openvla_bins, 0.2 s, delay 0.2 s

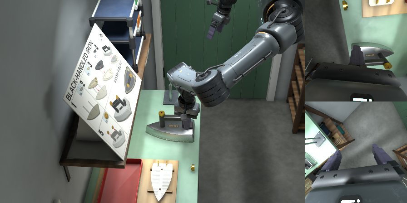R 316 -349 2122, -21 71 67, 55 -47 69, 94. L 144 103 1752, 6 75 66, -93 -20 31, 0. Base. Camera 2178, -6 -75 -66

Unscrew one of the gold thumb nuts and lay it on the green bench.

128 128 128 128 128 128 255 128 132 127 133 132 145 109 128 128 128
